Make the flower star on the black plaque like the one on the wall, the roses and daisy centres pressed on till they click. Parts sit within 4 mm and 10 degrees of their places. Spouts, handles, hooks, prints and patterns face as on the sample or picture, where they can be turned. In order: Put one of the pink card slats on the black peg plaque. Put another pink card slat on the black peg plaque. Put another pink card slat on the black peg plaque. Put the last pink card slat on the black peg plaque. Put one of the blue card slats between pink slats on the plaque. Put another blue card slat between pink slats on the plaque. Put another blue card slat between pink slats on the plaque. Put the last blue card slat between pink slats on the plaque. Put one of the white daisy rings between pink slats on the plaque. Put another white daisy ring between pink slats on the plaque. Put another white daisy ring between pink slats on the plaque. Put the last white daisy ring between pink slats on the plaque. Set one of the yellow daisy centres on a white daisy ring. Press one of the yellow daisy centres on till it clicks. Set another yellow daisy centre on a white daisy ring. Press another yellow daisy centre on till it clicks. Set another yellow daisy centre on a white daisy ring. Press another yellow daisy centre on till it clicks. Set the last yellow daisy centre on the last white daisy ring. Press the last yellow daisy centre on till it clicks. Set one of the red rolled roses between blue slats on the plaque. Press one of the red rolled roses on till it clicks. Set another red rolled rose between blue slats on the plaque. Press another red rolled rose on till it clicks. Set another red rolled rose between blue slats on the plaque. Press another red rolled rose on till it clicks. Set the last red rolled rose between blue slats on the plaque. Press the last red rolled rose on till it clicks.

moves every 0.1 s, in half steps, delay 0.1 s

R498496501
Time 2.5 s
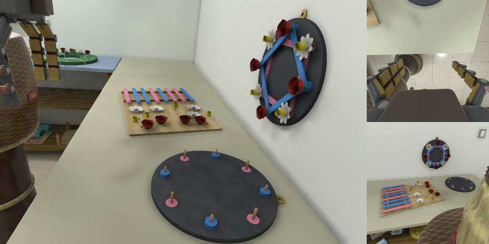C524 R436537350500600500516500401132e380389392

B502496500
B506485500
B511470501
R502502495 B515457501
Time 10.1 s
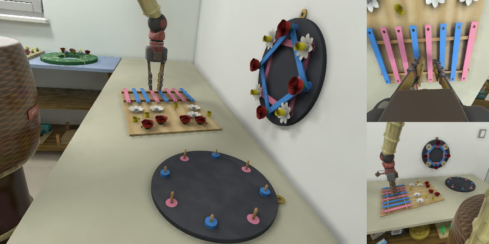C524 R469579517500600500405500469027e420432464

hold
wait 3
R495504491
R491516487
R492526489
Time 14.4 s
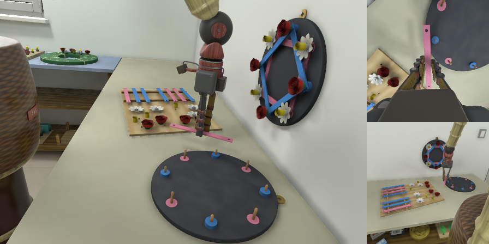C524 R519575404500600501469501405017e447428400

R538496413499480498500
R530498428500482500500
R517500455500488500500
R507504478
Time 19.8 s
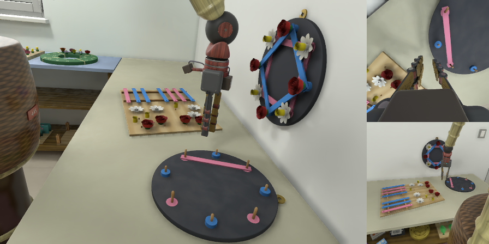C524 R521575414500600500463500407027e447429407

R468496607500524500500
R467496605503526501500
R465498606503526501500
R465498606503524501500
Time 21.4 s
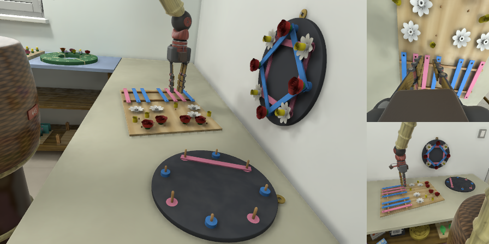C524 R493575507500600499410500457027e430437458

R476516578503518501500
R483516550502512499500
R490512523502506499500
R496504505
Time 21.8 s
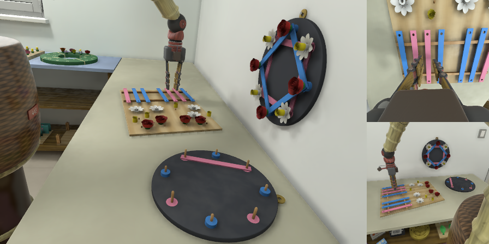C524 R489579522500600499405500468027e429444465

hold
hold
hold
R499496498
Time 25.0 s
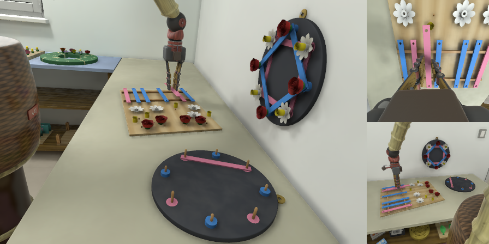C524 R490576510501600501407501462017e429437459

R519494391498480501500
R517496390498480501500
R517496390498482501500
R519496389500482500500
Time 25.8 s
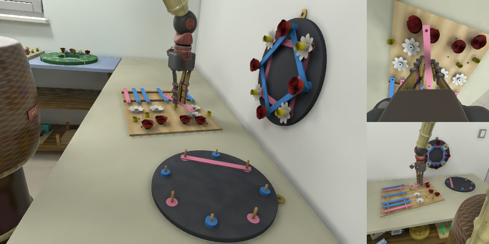C524 R500575461500600501423501436017e437426431

R519496391498480501500
R519498389498480501500
R519496389499482498500
R517496390499482498500
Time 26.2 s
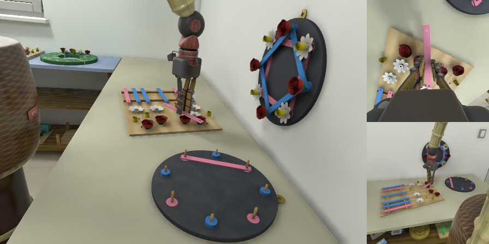C524 R504575437500600501433501426017e440424418

R517496390497480499500
R519496389498480501500
R519496389498482501500
R519496389499482498500
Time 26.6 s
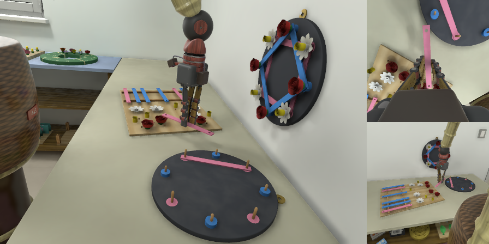C524 R509575414500600501444500417017e443424405

R517498390499482498500
R517496390500480500500
R519496389498480501500
R519496391497482499500
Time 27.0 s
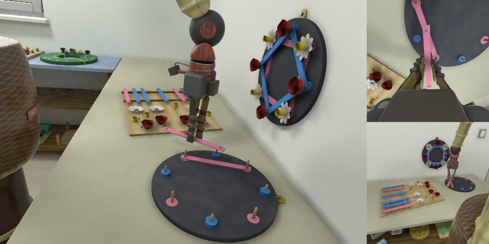C524 R513575390500600501457501410017e445426391

R518498391497482499500
R518496391499480498500
R518496391500480500500
R518498391497482499500
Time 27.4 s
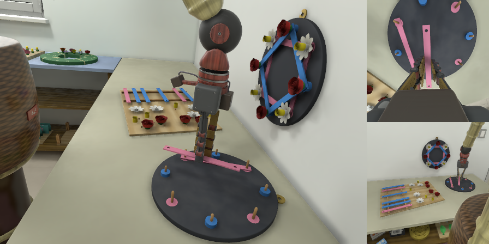C524 R518575367500600501470501405017e446429378

R517498394497482499500
R515500404497484499500
R511502422497486499500
R508506451497490499500
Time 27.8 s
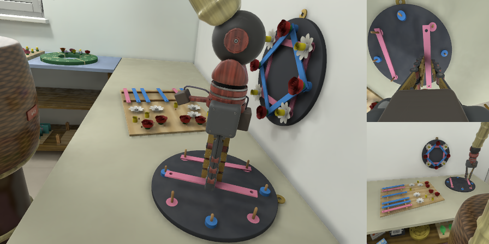C524 R521576346500600501482500402017e447435367

R502508478
R497504495
hold
Re514506497
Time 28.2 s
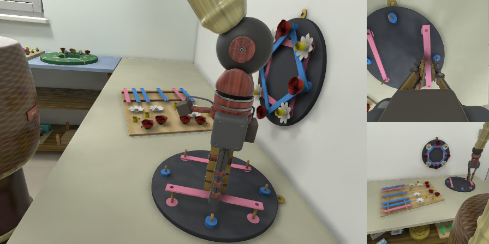C524 R522578343500600500484500401017e447437365

hold
R498498501
hold
hold
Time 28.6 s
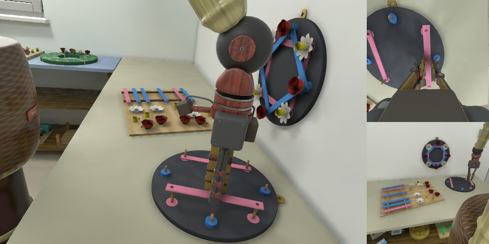C524 R522578343500600500484500401017e448436365

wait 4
R498496505
R497496506
hold
hold
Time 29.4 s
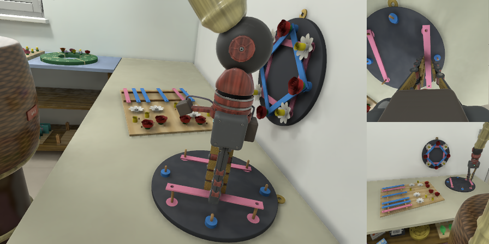C524 R522578344500600500484500401017e448436365

hold
hold
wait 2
R501502502502498499500
R505510504
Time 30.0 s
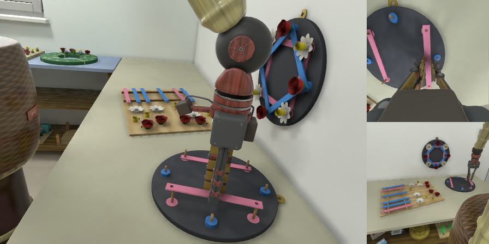C524 R522578343500600500484500401017e448437365

R505516504
R503514505
R496506502
R493500499
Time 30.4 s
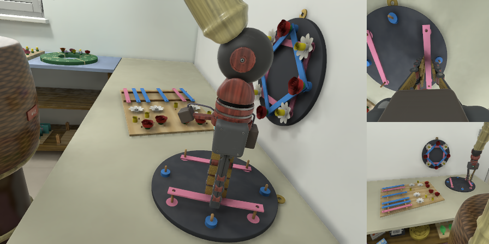C524 R523582344500600501485501401017e449439365

R495498498
R499498498
R500500500
R499500503
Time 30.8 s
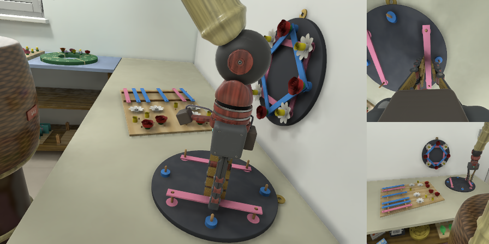C524 R523582343500600501485501401017e449440365

hold
hold
hold
R498508501
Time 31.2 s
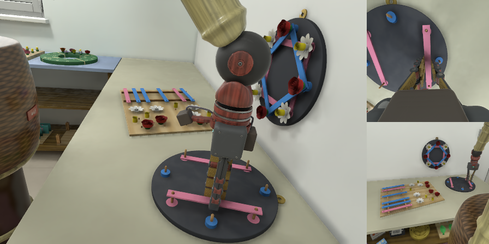C524 R523582344500600501485501401017e449440365

R498518501500500500510
R496522502500500500505
R498516501
R496508502
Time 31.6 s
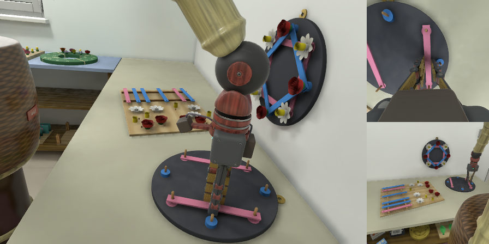C524 R523587344500600501485501401021e451444364

hold
hold
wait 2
R496486502
R497472504
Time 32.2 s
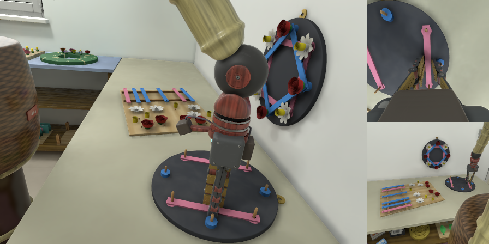C524 R523587344500600501485501401022e450443364

R497450508500498500500
R494438519500494500505
R493444547499484498500
R487464579500474500500
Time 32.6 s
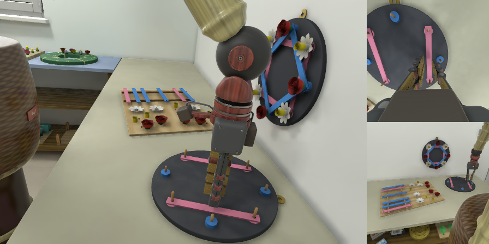C524 R523577346501600501488501401022e447434368

R487482604498468501500
R487490613498464501500
R483496615501464502500
R483496615503464501500
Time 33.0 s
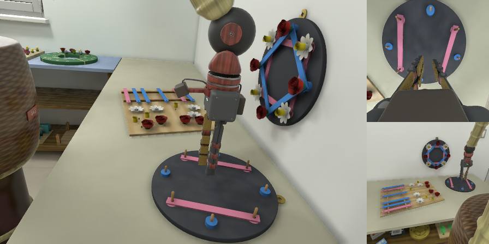C524 R520574368500600499512499401027e447429381

R483496615502462499500
R482496616500462500500
R482496616500464500500
R485496614502464499500
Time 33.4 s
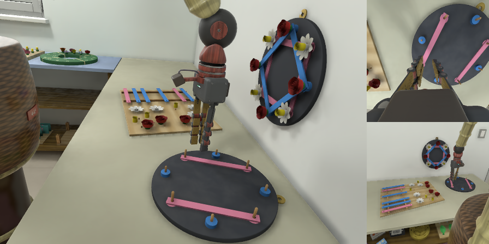C524 R516574393500600499539499408027e446426395

R485496614503464501500
R483496615501464502500
R483496615500462500500
R482496613502462499500
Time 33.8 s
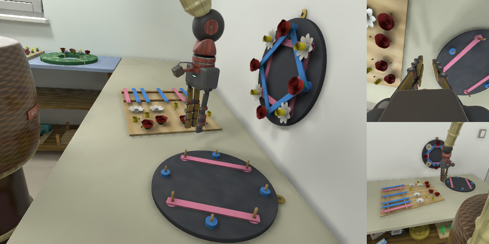C524 R513574418500600499562499422027e444425409

R484496612503464501500
R484496612503464501500
R484498612502462499500
R484496612502462499500
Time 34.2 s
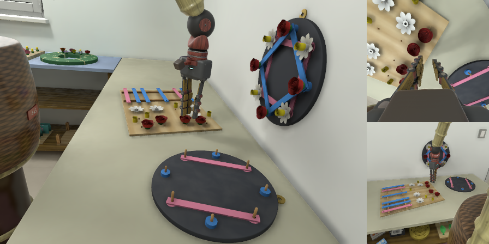C524 R510574442500600500581500442027e442427423

R483496610503464501500
R485496609503464501500
R485496609502464499500
R484496612500464500500
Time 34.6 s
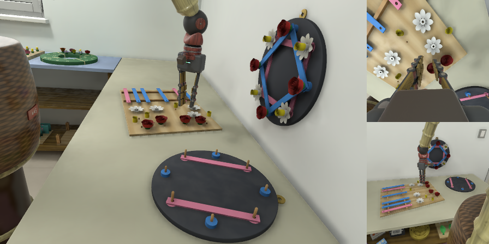C524 R506574466500600500594500466027e439430436

R484494612500464500500
R484496612502462499500
R483496610503462501500
R484496612503464501500
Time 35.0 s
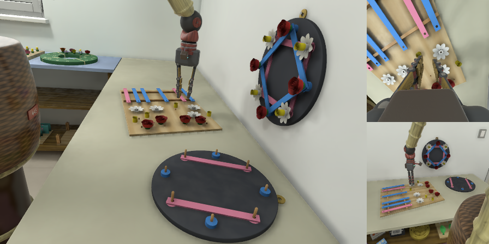C524 R503574491500600499600500493027e436436449

R483498610502464499500
R483498610502464499500
R485508600502468499500
R487518583502472499500
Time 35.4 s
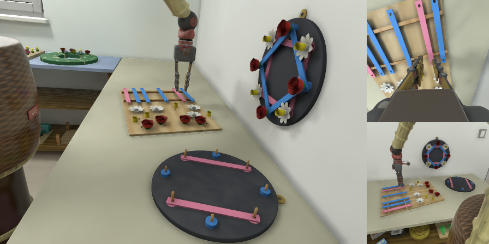C524 R500574515500600499598500520027e433445461

R491520552502482499500
R495512525502490499500
hold
hold
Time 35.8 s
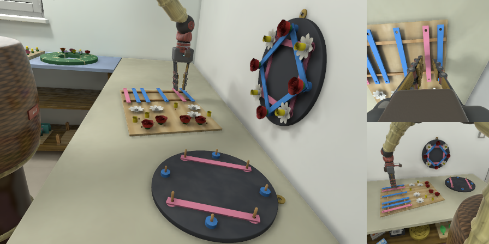C524 R499579525500600499595500531027e433451465

R498496496
hold
hold
hold
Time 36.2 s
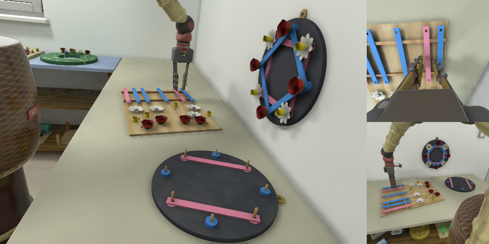C524 R498579526500600500595500532027e433452465

R497496495
R499494494
hold
hold
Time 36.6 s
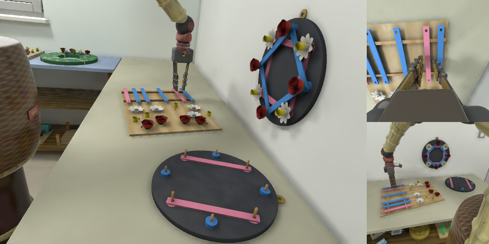C524 R499579525500600500595500531027e433451465

hold
R497506499
R496516500
R496526500
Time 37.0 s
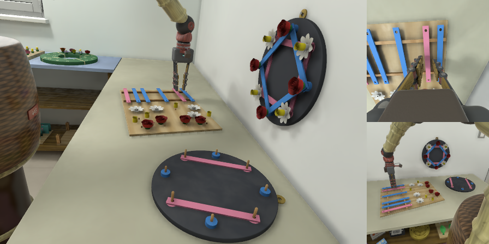C524 R499580525500600500595500531027e433453466

R497526499500500500485
R496520497
R498508496
hold
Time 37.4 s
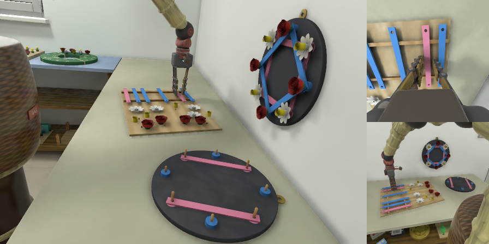C524 R498586526500600500595500531027e434457466

hold
R496496497
hold
hold
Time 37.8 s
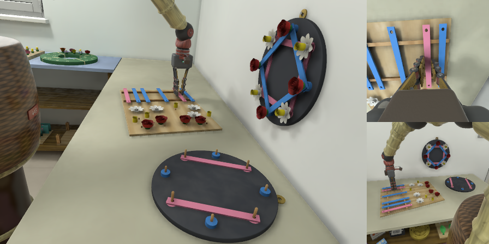C524 R498586526500600500595500531017e434457466

hold
R499484498
R501472493
R505454475502502499500
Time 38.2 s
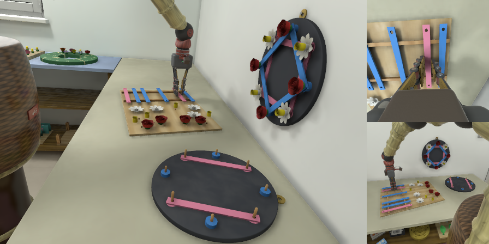C524 R499584526500600500595500531017e433455466

R510446450501504502500
R521452424501506502500
R527470400500508500500
R528488390500510500500
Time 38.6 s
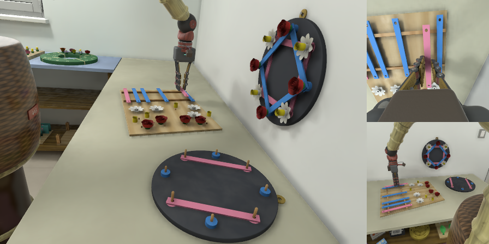C524 R502576514500600501596500528017e435443457

R529492392498510501500
R529498392498508501500
R529496392499508498500
R528496390499510498500
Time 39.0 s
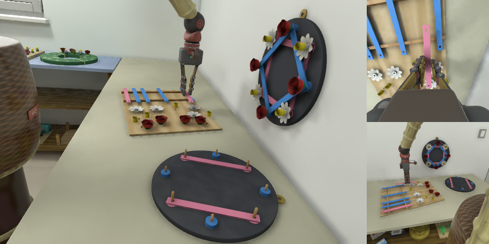C524 R509575491500600501598500522017e440438445

R528494390498510501500
R529496392498508501500
R529498392498508501500
R529498392500508500500
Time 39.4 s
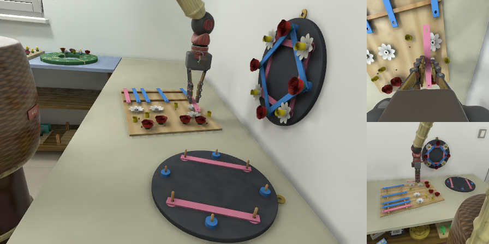C524 R516575468500600501599500515017e444435433

R529494392499508498500
R528496390499510498500
R528496390499510498500
R528496390498510501500
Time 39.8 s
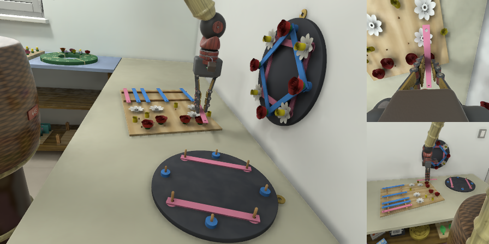C524 R523575445500600501600500508017e448434420

R529496392498508501500
R529498392500508500500
R529498392499510498500
R529494392499510498500
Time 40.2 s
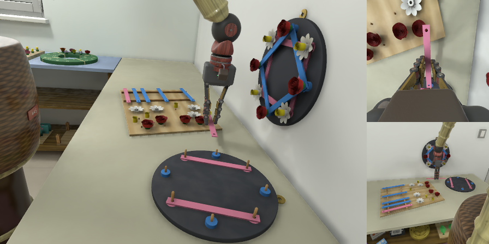C524 R529575422500600501600500502017e451436407

R528494390497508499500
R528498390498508501500
R529498392500510500500
R529496392499510498500
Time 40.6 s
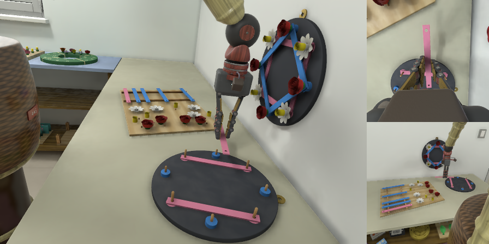C524 R536575399499600501600501495017e454440394

R528496393499508498500
R526498394499508498500
R529496397499510498500
R525500406497508499500
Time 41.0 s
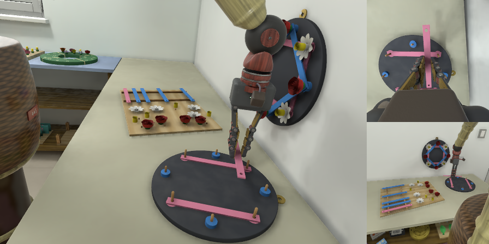C524 R543575376500600501599500489017e457446382

R520502422497506499500
R511508451
R505506479499502498500
R500504496
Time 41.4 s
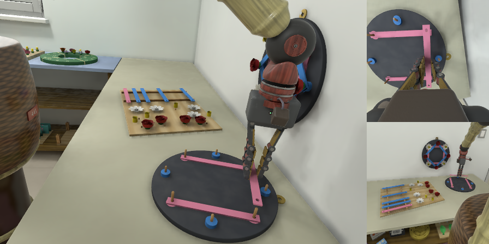C524 R548577362500600501599500485017e458452376

R498498501
hold
hold
hold
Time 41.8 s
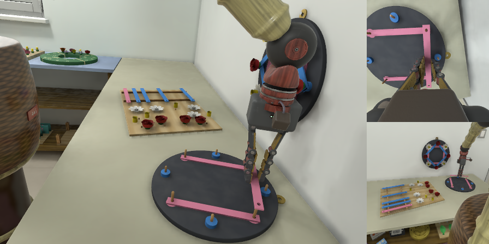C524 R548577361500600500599500484017e458453376

hold
R496496505
hold
hold
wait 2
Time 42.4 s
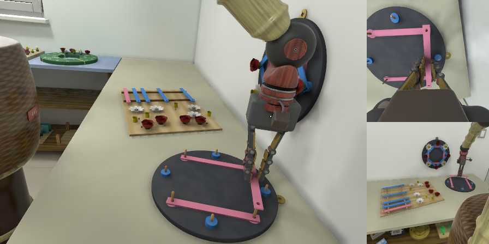C524 R547577362500600500599500484017e458452376

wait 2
R498504505
R497510508
R497516506
R496512502
